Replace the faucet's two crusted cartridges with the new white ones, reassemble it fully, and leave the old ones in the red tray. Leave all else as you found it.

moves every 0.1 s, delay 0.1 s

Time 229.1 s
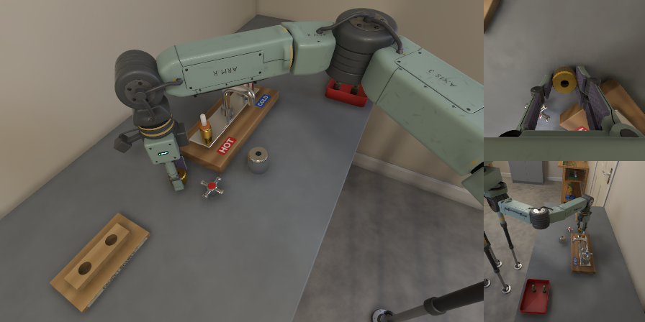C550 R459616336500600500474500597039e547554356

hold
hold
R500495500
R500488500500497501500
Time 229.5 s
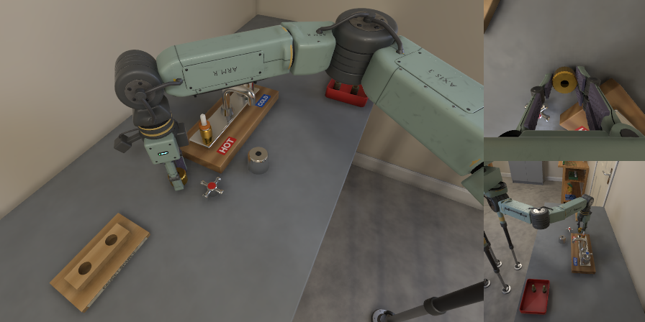C550 R459615336500600500474500597038e547554356

R500480501500484501500
R502476503500470500500
R503474506500461499500
R505472509500458499500
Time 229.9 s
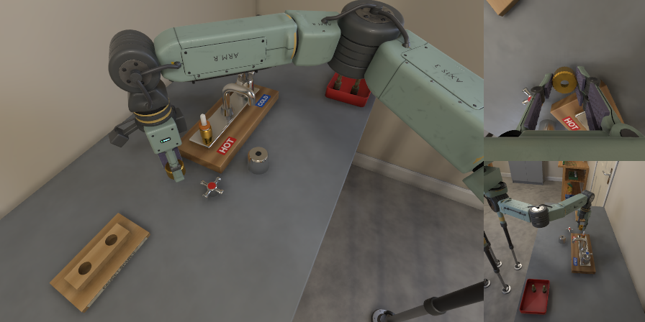C550 R460606338500600500441500581038e548550356

R507472513500456500500
R509474516500456500500
R510477518500456500500
R511479520500456500500
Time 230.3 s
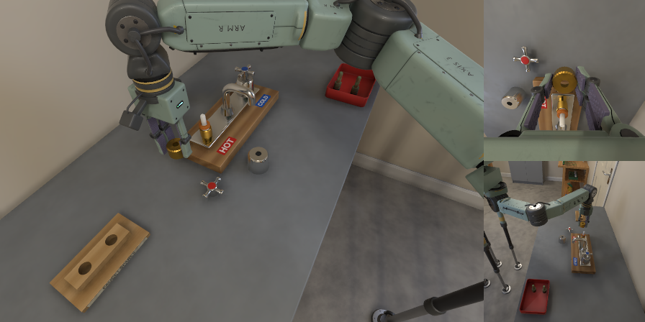C550 R463595344500600500405500530038e552547357

R512481523500456500500
R513483524500456499500
R514486525500456499500e513489502
R514488525500455500500e515490503
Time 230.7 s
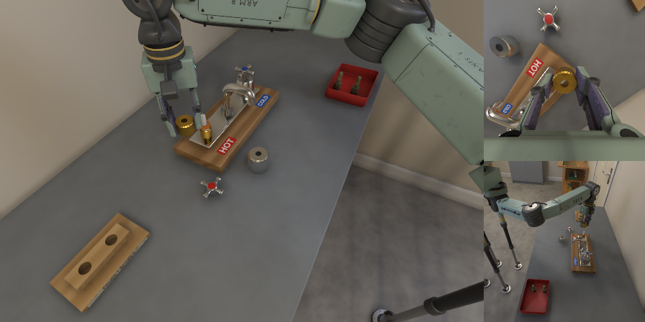C550 R469588354500600500406500467038e557544358

R514492525500457500500e514497504
R512497523500459500500e511503504
R509503517500463500500
R505505510501469500500
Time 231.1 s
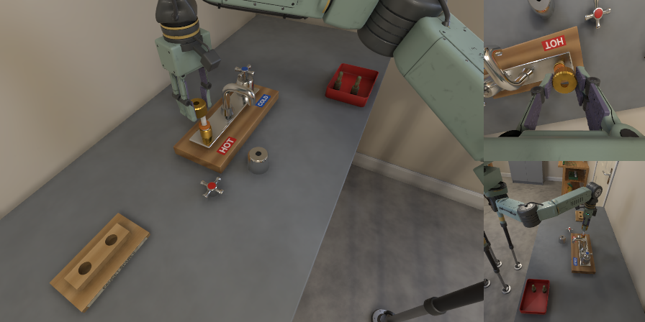C550 R474586363500600499440499420038e562544360

R502504505501482500500
R500501502500493500500
R500500500
hold
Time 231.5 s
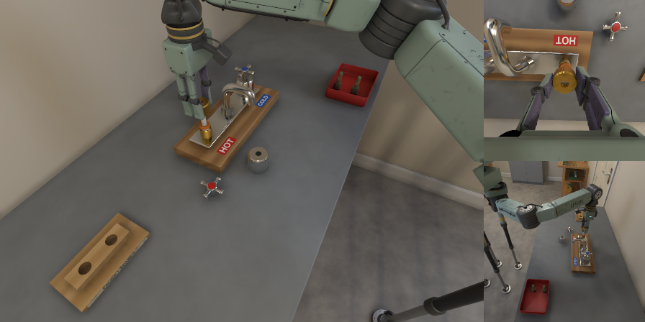C550 R474588364500600500455500411038e562545360

hold
R501505499
R501511499
R501514499
R500514499
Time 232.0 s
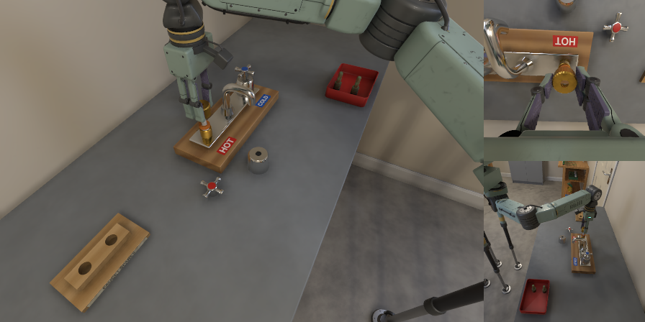C550 R475591364500600500454500411038e563547361

R500515500
R500515501
R500514500
R500512500
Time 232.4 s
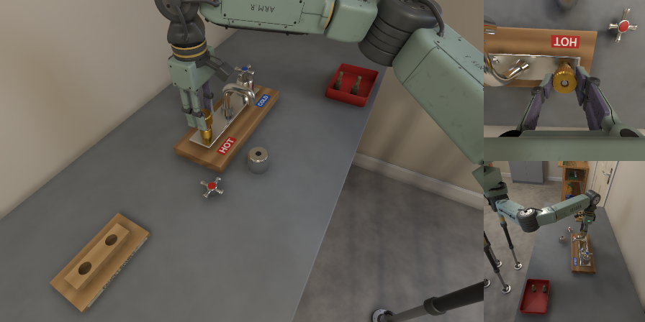C550 R475597364500600500454500411038e564550362

R500509500
R500508500
hold
hold
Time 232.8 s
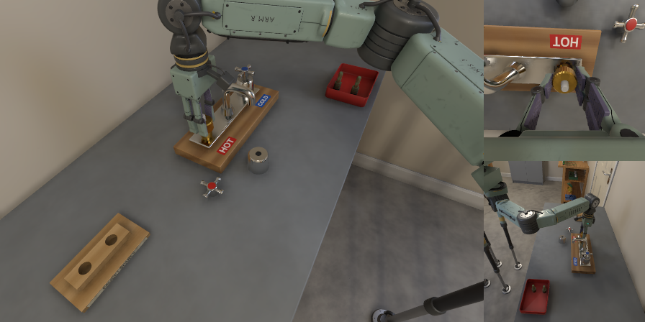C550 R475600364500600500454500411038e564552362

R500502500500524500500
R500502499500548500500
R500502499500559500500
R499502499500559500500
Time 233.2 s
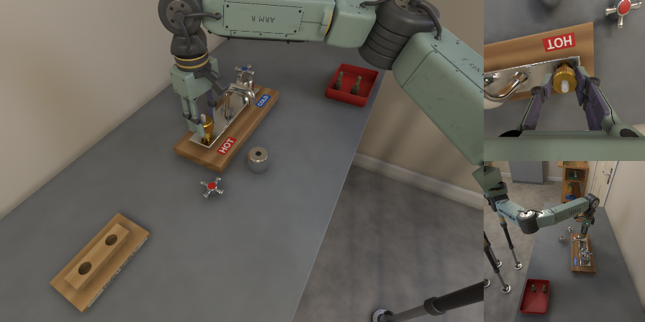C550 R475600364500600500421500439038e564550362

R499502499500558500500
R499502499500560500500
R499502500500560500500
R499502500500561500500
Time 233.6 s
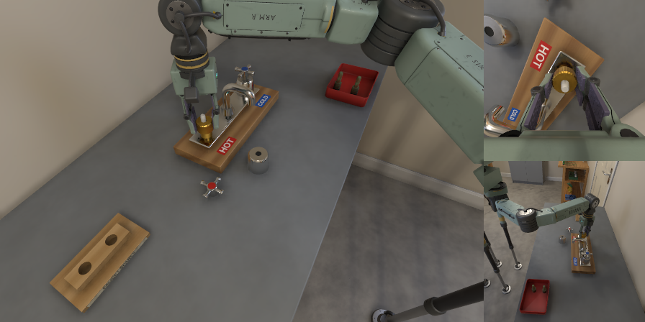C550 R475601364500600500402500519038e564548362

R499502500500559500500
R498502500500560500500
R498502500500560500500e499497499
R498502501500559500500
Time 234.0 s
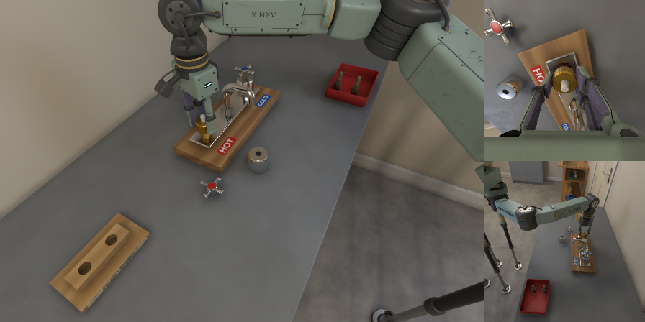C550 R475601364500600500450500587038e564546361

R499502501500559500500
R499502501500559500500
R499502501500560500500
R499502501500560500500
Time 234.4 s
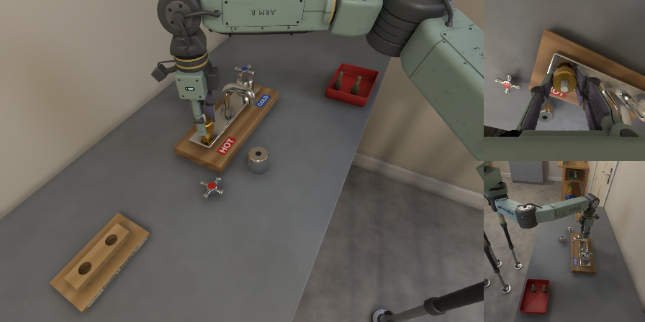C550 R474601364500600500532500595038e564543360

R499502501500559500500
R499502501500560500500
R500502501500561500500
R500502501500560500500
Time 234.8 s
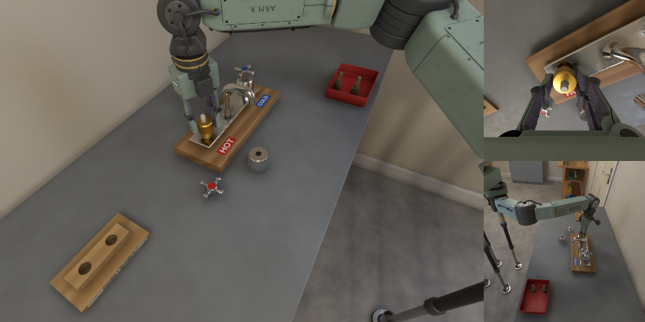C550 R474601364500600500592500539038e564539359

R500502501500561500500
R500502501500559500500
R500502501500561500500e500493498
R500502501500557500500
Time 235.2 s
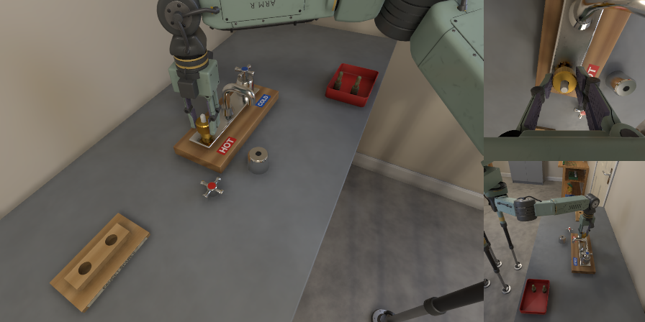C550 R474601364500600500589500455038e564535358

R500502501500536500500
hold
hold
hold
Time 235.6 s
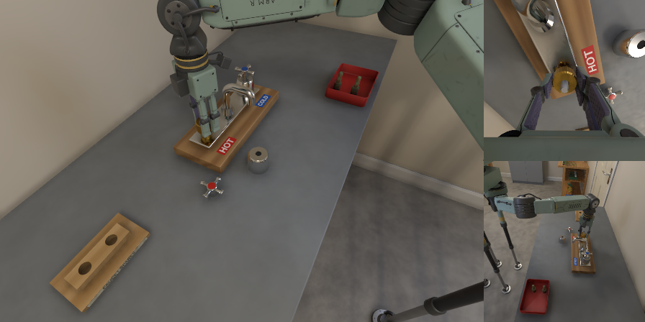C550 R475601364500600500563500422038e564534358

R500502500500500500510
R499502500500495500507
R499501500500475500500
R499499500500454500500
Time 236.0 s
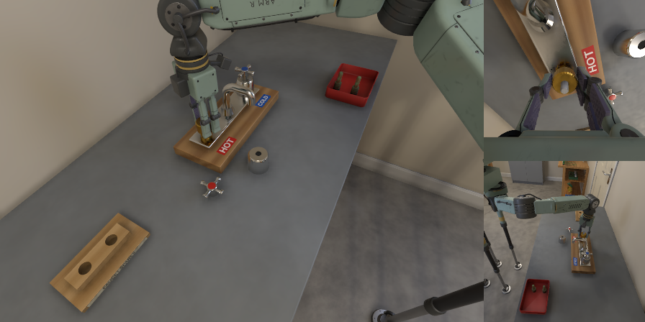C550 R474601364500600500568500427046e564535358

R500499500500444500500
R500499500500442500500
R500499499500440500500
R500499499500440500500
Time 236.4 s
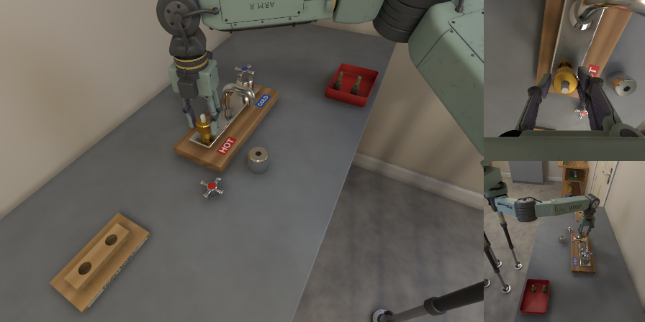C550 R474601364500600500600500498046e564539359

R500500500500441500500
R500500500500441500500
R500500500500441500500
R501500500500442500500
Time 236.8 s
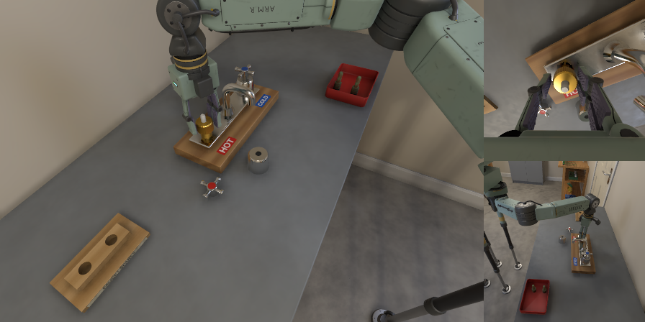C550 R474601364500600500568500574046e564542360

R500501500500440500500
R500500500500441500500
R500500500500440500500
R501500500500441500500
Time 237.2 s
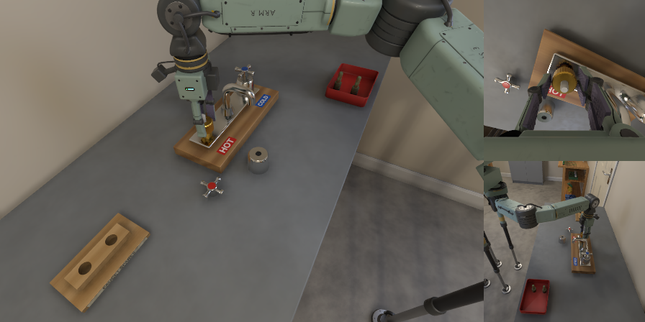C550 R474601364500600500489500599046e564545361

R501500500500441500500
R500500500500442500500
R500500500500441500500
R500501500500441500500
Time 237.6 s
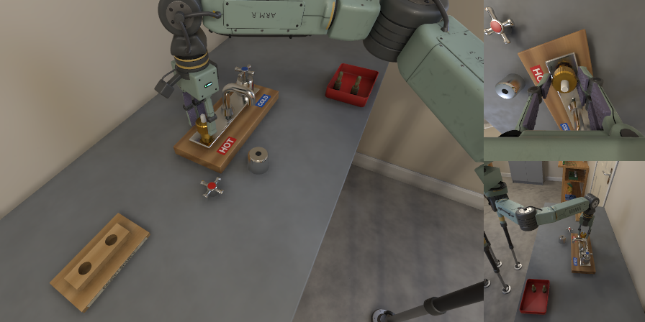C550 R475601364500600500418500557046e565548362

R500500500500440500500
R500500500500440500500
R500500501500442500500
R500500501500442500500
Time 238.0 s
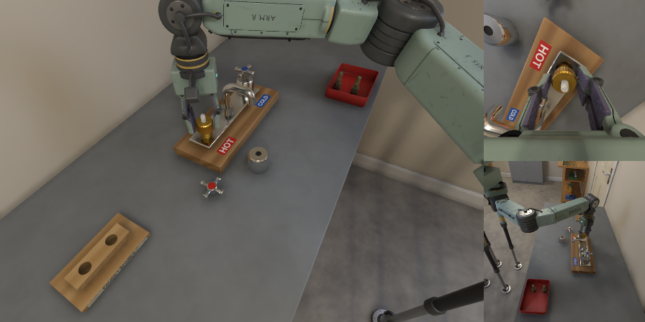C550 R475601364500600500403499475046e564550362

R500500500500442500500
R499500500500445500500
R500500500500465500500
R500500500500487500500
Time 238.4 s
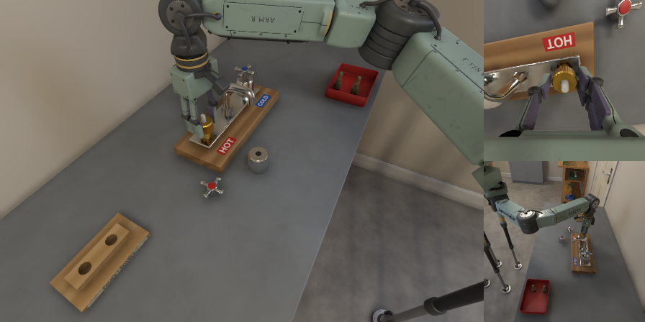C550 R474601364500600500450499413046e564552362

hold
hold
R500501500501501500484
hold
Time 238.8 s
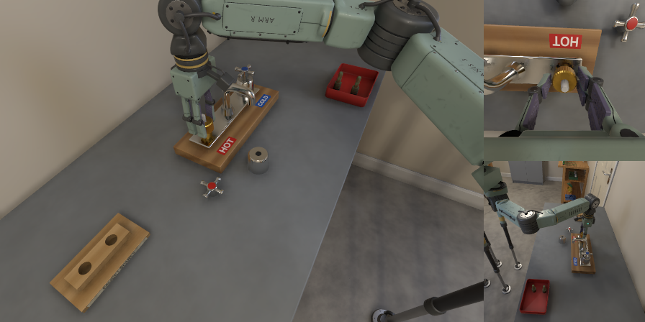C550 R474601364500600500454500411045e564552362

R500500500500504500500
R500500501500511500500
R500500500500529500500
R500500500500547500500
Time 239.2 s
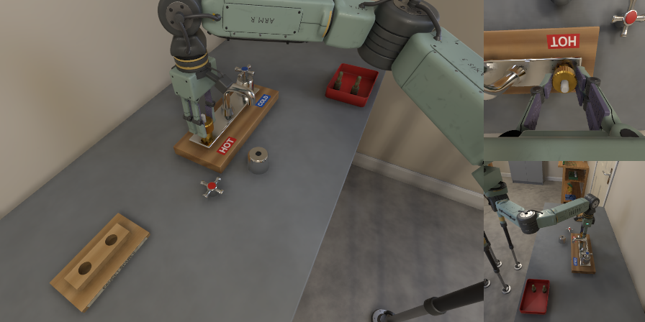C550 R474601364500600500437500422039e564551362

R500500500500556500500
R500500500500558500500e500500500
R500500500500557500500
R500500500500557500500
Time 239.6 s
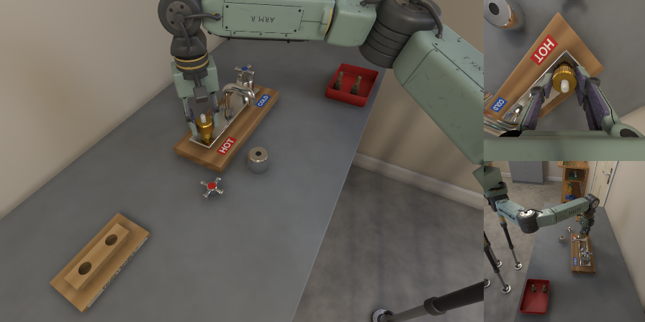C550 R475601364500600500400500493039e564550362

R500500500500558500500
R500500500500558500500
R499500500500558500500
R499500499500558500500
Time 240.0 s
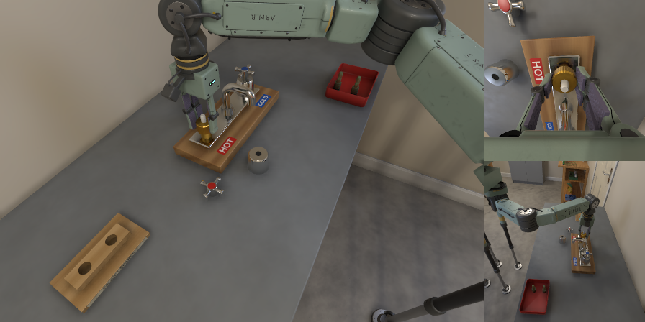C550 R475601364500600500429500570039e564548362

R499500500500558500500
R499500500500559500500
R499500500500559500500
R499500500500559500500
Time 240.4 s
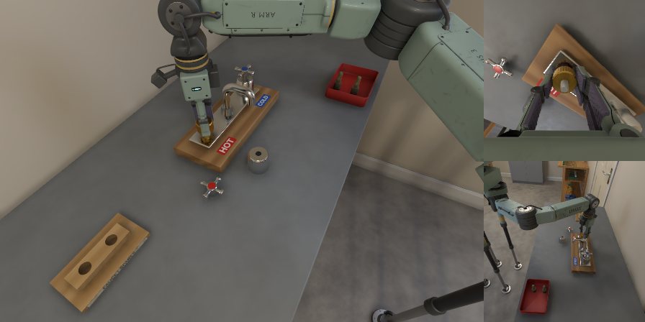C550 R475601364500600500504500600039e565545361

R498500500500559500500
R498500500500559500500
R498500501501559500500
R499500501501558500500
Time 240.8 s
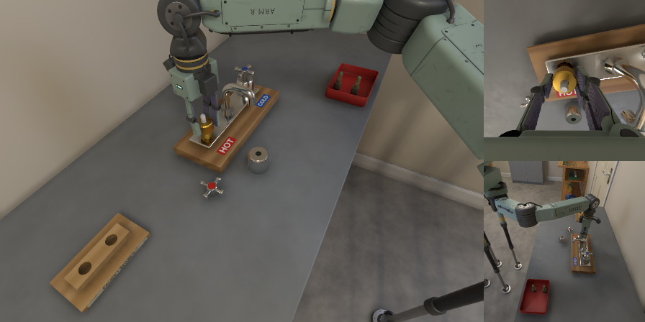C550 R475601364500600500578500563039e564542360

R499499501501558500500
R499499501501558500500
R499499501501557500500
R499499501501557500500
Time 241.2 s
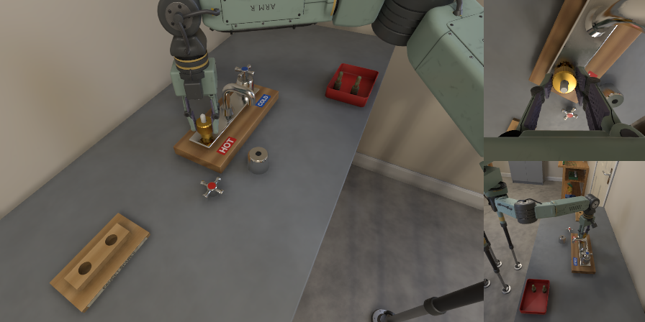C550 R474601364500600499599500483039e565538359

R499499501501558500500
R499499501501554500500
R499499501500536500500
R499499501500513500500e499501500
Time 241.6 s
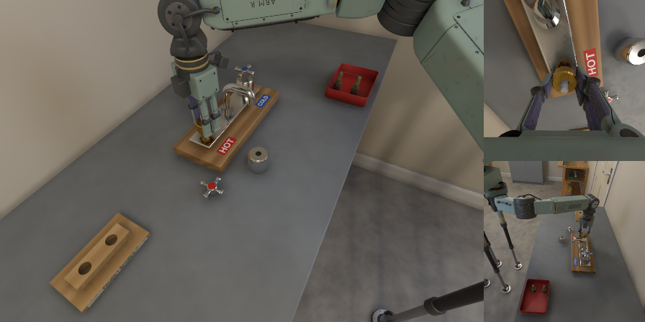C550 R474601364500600500564500423039e564534358

hold
hold
R499499501500499500510
R499499501500494500507
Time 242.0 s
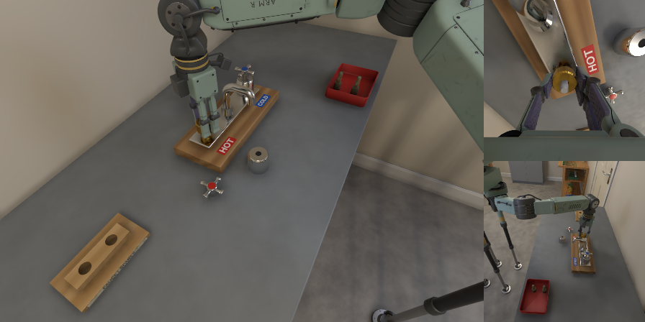C550 R474601364500600500562500422040e565534358

R500500500500474500500
R500501499500454499500
R500500500500444500500
R500500500500441500500
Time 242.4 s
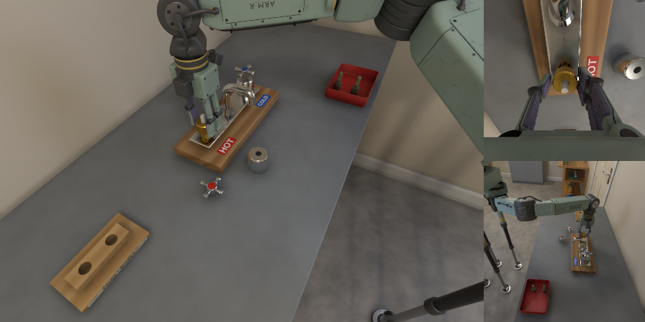C550 R474601364500600500594500466046e564537359

R501501500500440500500
R500500499500440500500
R500500500500442500500
R500500500500442500500
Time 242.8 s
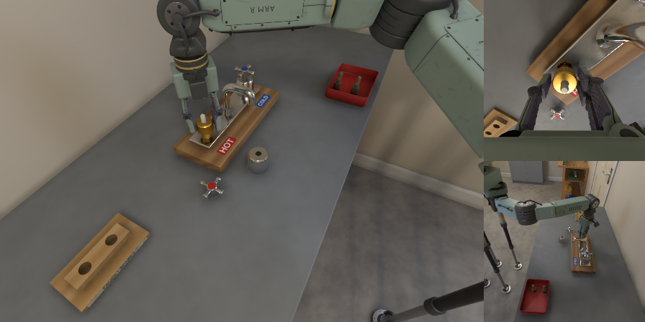C550 R474601364500600500587500549046e564541360

R500500500500441500500
R500500499500442500500
R500500500500441500500
R501500500500441500500
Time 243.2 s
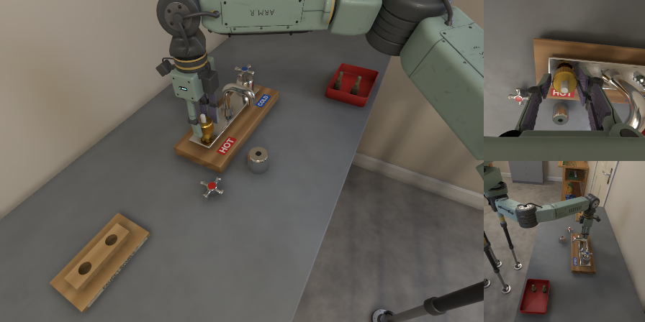C550 R474601364500600500520500598046e564544361

R500500500500442500500
R500500500500441500500
R500500500500440500500
R500500500500441500500
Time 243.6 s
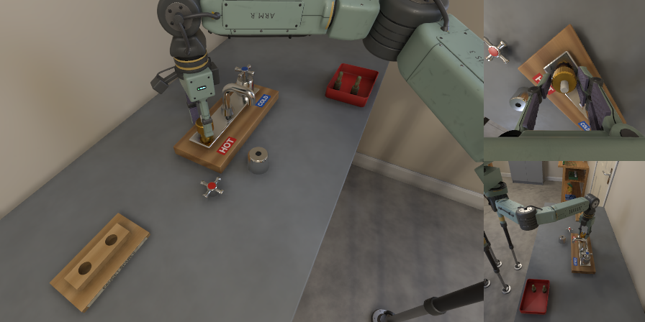C550 R474601364500600500439500579046e564547361

R500500500500442500500
R500500500500441500500
R500500500500442500500
R501500501500441500500
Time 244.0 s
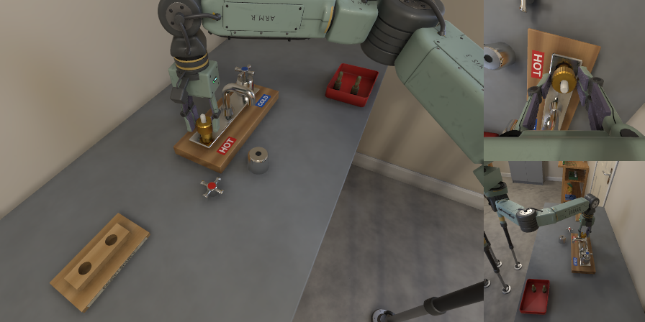C550 R474601364500600500400500508046e564549362

R500501501500440499500
R500501501500441499500
R499500500500441500500
R500499500500446500500
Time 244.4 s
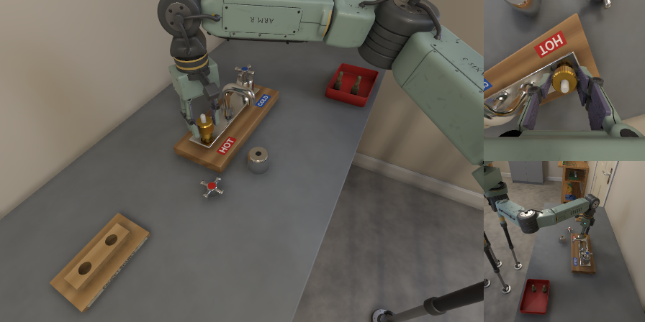C550 R474601364500600500429500430046e564551362

R500500500500465500500
R500500500500486500500
hold
hold
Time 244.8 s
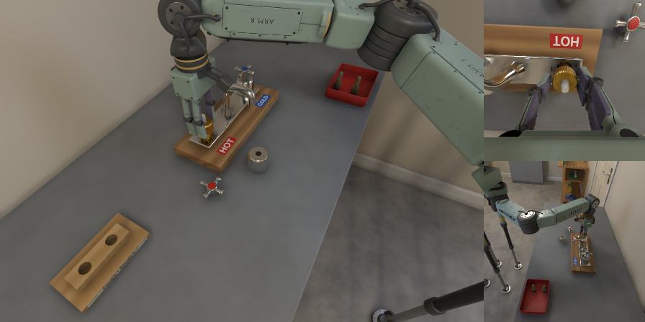C550 R474601364500600500455500411046e564552362

R500500500500501500484
R500501500500502500500
R500500500500505500500
R500500500500510500500
R500500500500528500500
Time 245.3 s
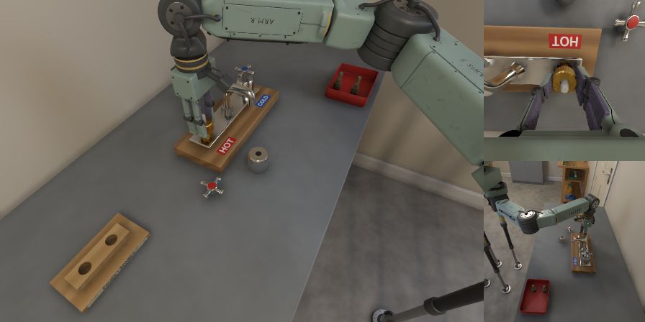C550 R474601364500600500450500413039e564552362

R500500500500547500500
R501500500500556500500
R500500500500558500500e501499500
R500500500500559500500
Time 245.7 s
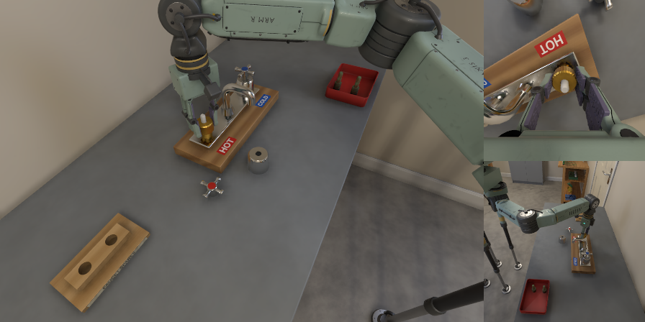C550 R474601364500600500408500462039e564550362

R500500499500559500500
R500500499500558500500
R500500499500559500500
R500500499500558500500
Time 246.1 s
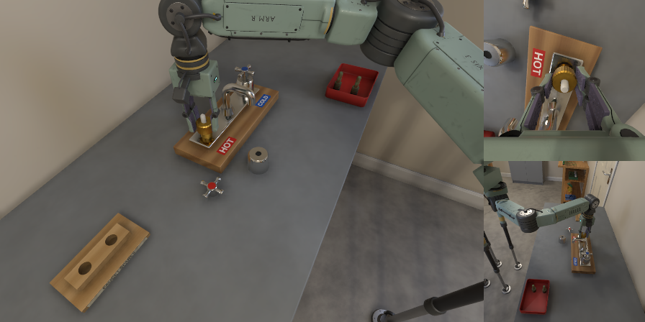C550 R475601364500600500410500544039e564549362

R500500499500558500500
R499500499500559500500
R499500499500559500500
R499500499500559500500
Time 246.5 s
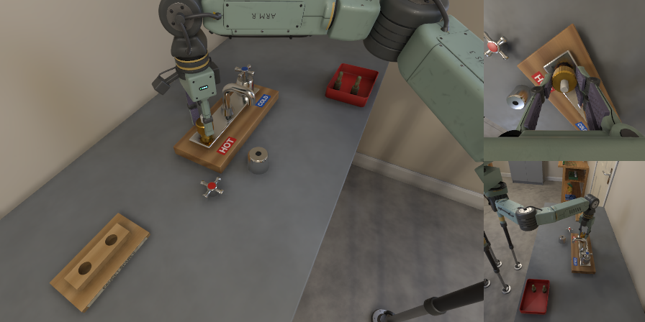C550 R475601364500600500473500596039e565546361

R499500500500559500500
R499500500500559500500
R498500500500557500500
R498500500500559500500
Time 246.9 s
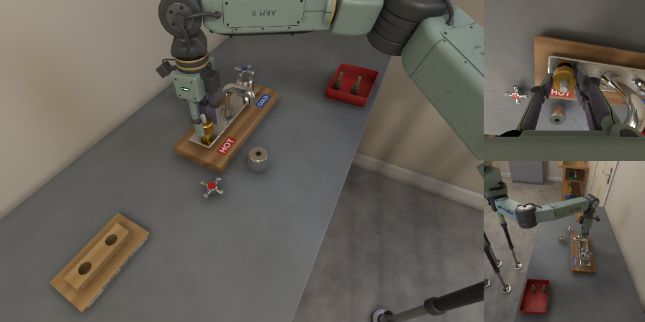C550 R475601364500600500554500584039e565543360

R498500500500559500500e499495498
R499500501500558500500
R499500501500558500500
R499500501500559500500
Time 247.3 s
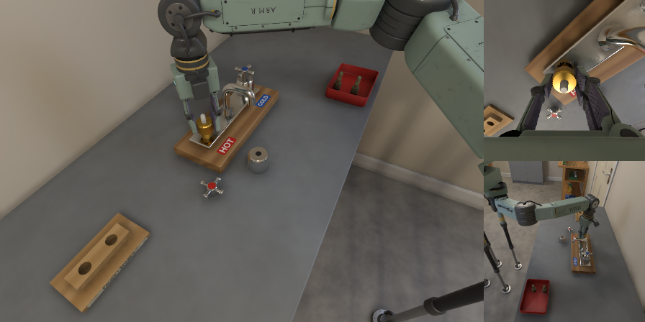C550 R475601364500600500599500516039e565540360

R499500501500559500500
R499500501500558500500
R499500501500555500500
R499500501500535500500
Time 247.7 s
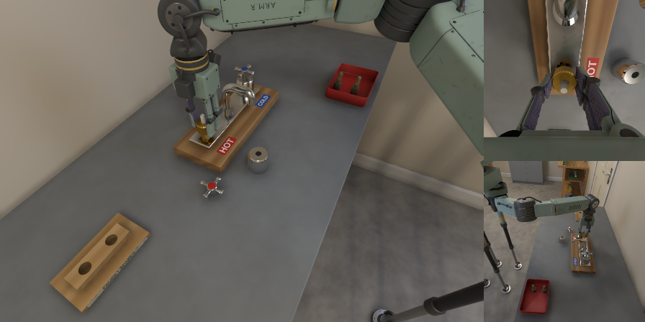C550 R474601364500600500577500437039e564535358

R499500501500514500500
hold
hold
R500500501500498500510
